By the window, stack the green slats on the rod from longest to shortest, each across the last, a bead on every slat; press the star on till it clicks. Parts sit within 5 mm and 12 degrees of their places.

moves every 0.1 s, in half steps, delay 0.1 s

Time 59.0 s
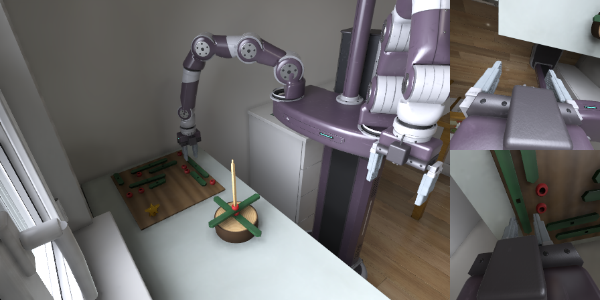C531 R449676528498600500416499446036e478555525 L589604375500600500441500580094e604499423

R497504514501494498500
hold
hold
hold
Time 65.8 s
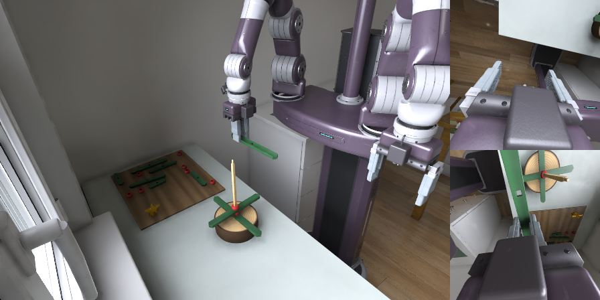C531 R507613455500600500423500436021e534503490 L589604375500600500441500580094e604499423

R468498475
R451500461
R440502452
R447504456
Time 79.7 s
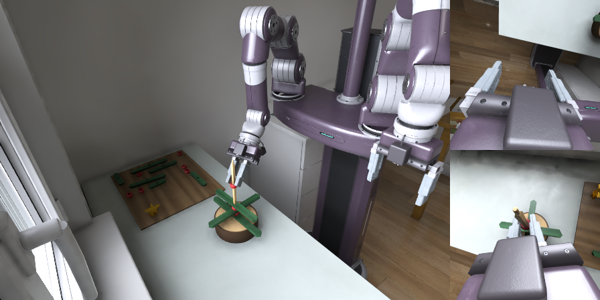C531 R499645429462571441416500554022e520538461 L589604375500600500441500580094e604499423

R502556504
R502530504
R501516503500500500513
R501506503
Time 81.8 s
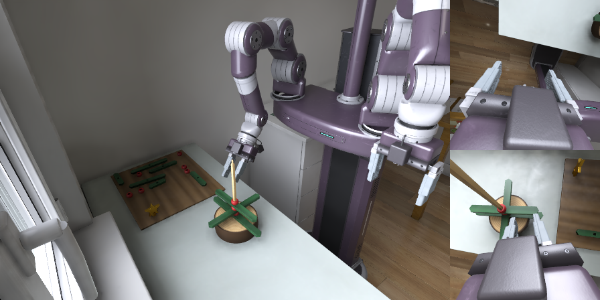C531 R487650453454577456426494566035e509537471 L589604375500600500441500580094e604499423

R397500552516522495500
R398502555516520495500
R400502556516518495500
R401502557516516495500
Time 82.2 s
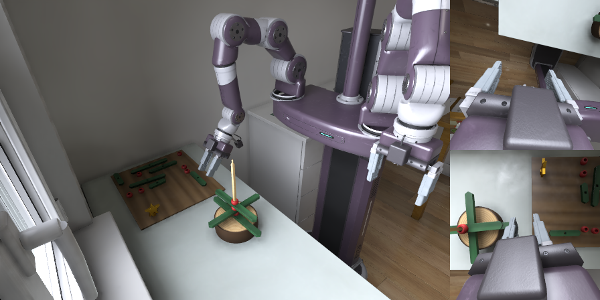C531 R468650463452582469434489574035e499534483 L589604375500600500441500580094e604499423

R404504560515516494500
R408508565514514492500
R411512569514512492500
R417516573514512492500
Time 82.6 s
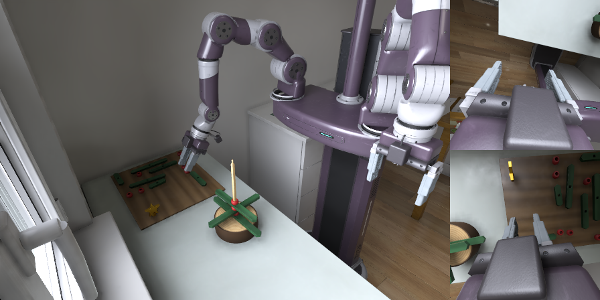C531 R448653476455587482440485579035e492535493 L589604375500600500441500580094e604499423

R422518577512510491500
R428522583510510490500
R436526585510510490500
R448526581510508490500
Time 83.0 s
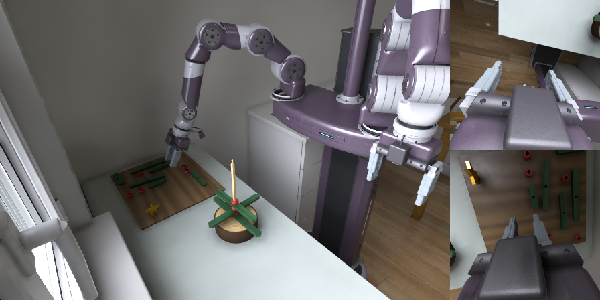C531 R433658493461592492444484581035e484542503 L589604375500600500441500580094e604499423

R455526576508506491500e464534539 Le500502500
R461526572507506492500
R466524568501504494500
R470522566498502496500
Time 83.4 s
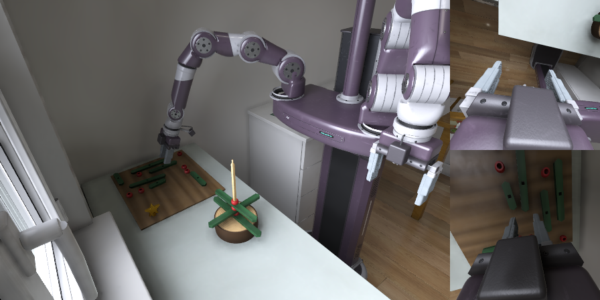C531 R423665509468595497446485583035e478549511 L589604375500600500441500580094e604499423

R471524564493500496500
R465530570488500498500
R455534576481498501500
R454532568480496503500
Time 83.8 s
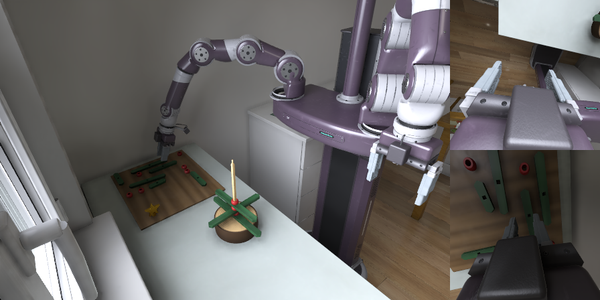C531 R416671522470595488445493584035e476562524 L589604375500600500441500580094e604499423

R462526554485494503500
R472516537489496503500
R484508521494498503500
R492502509
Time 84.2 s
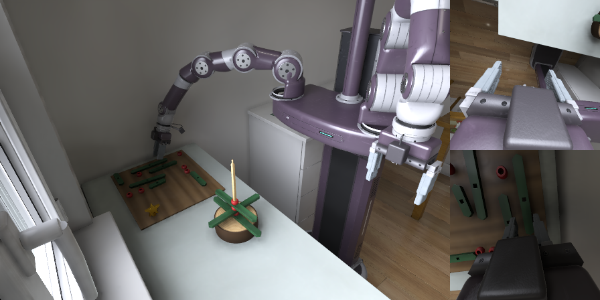C531 R410676531470593479443500582035e476574532 L588604375500600500441500580094e604499423

R499498502499500502500
hold
hold
hold
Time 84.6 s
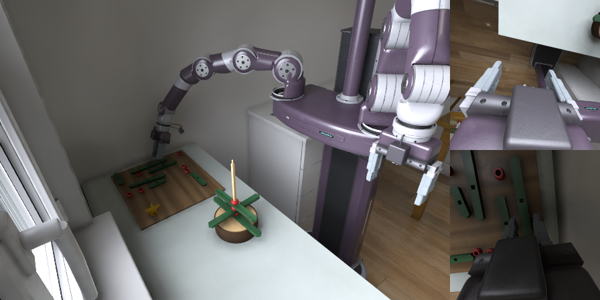C531 R409676531469593478443500582035e476574533 L589604375500600500441500580094e604499423

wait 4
R504496498
hold
hold
R504498500
R504506498
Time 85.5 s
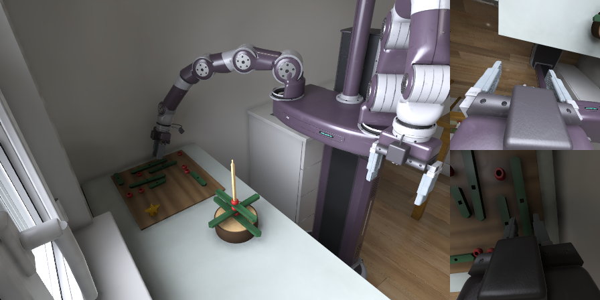C531 R410676531469593478443500582035e476574533 L589604375500600500441500580094e604499423

R504516498
R504524498
R504526498
R501520498e496520500
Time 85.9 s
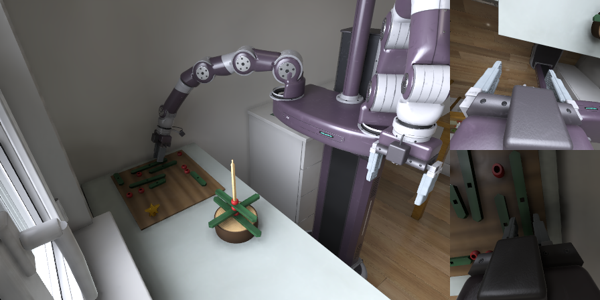C531 R410681531469593478443500582035e476579532 L589604375500600500441500580094e604499423

R502512501
R504506500
hold
hold
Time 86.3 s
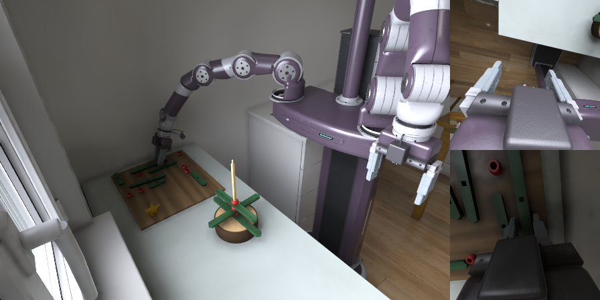C531 R410683531469593478443500582035e476580533 L589604375500600500441500580094e604501424

R501496498500500500478
hold
R502498501
hold
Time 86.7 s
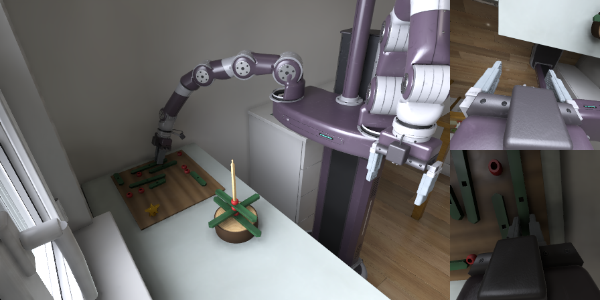C531 R410683531469593478443500582021e476580532 L589604375500600500441500580094e604501424

hold
hold
R503484499
R503466499503500499500
R509446496510502499500
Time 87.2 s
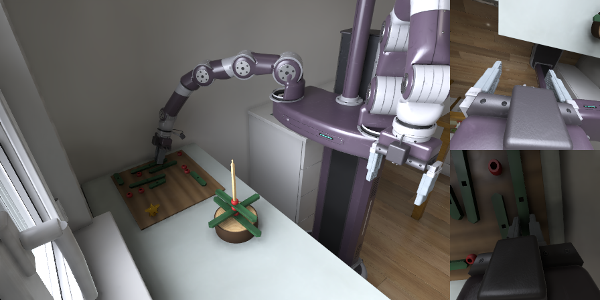C531 R410681531469593478443500582021e476577532 L588604375500600500441500580094e604501424

R517434491515506497500
R536428477521510496500e501452482 Le497486489
R554430462524514498500
R570434445522514498500
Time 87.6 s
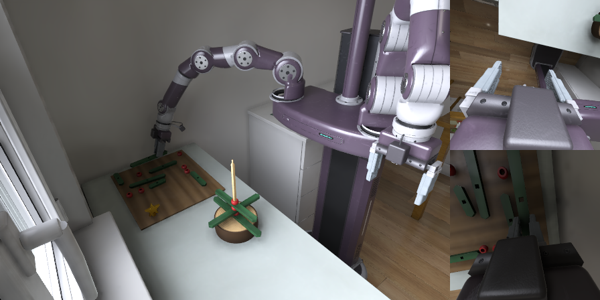C531 R416666526470595494449489585021e479559524 L588604375501600500441500580094e604499423

R572442437511510497500
R572448437501506498500
R573450436495504497500
R573450436493504496500
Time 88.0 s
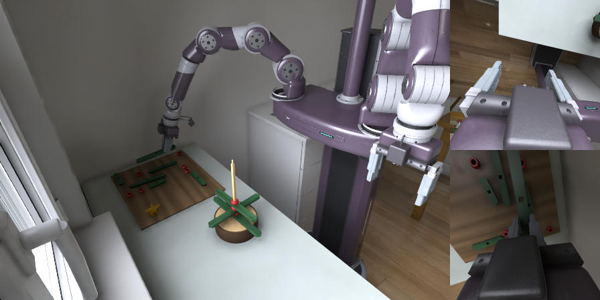C531 R431654513470595499454486587021e487541514 L589604375500600500441500580094e604499423

R574450434493502496500
R572452433495500497500
R573452431493500496500
R572450433493500496500
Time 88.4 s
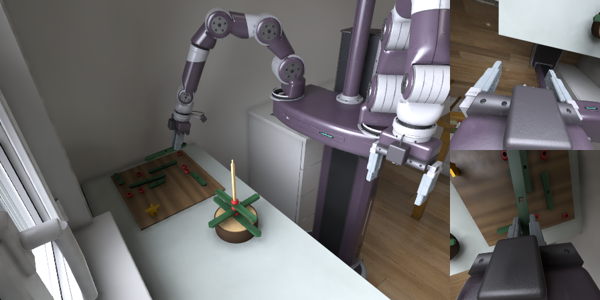C531 R444645501471595496454489588021e497528507 L589604375500600500441500580094e604499423

R574450434493498496500
R575450432493496496500
R575450432493494496500
R573450431495494497500
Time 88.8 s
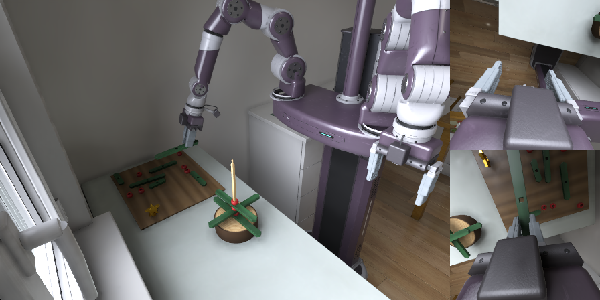C531 R459635487472596491453494588021e509517501 L589604375500600500441500580094e604499423

R573450431496492495500
R574452429494490494500
R574452429494490494500
R575452432495490497500
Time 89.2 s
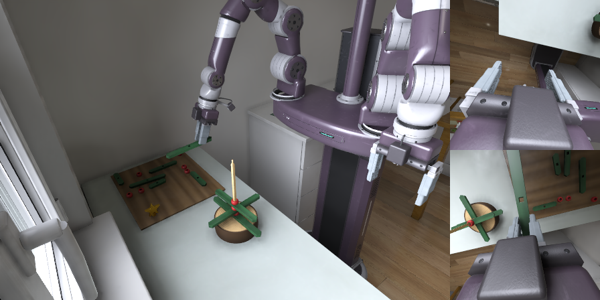C531 R476623471475596486447498585021e523509498 L589604375500600500441500580094e604499423

R576454430495488502500
R577458429494488503500
R576464430493488505500
R568476437493488505500
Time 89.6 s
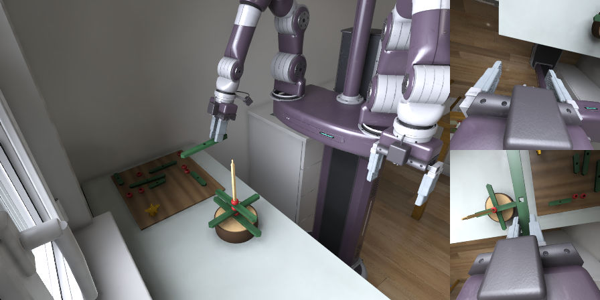C531 R492614456473594481440499580021e537505498 L589604375500600500441500580094e604499423

R558486446494488503500
R542494462495492502500
R527500476495496502500
R513502489
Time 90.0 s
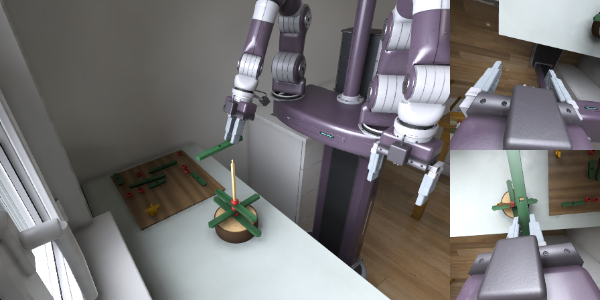C531 R500612448471593477436500577021e542506499 L589604375500600500441500580094e604499423

hold
R502498501500498500500
hold
hold
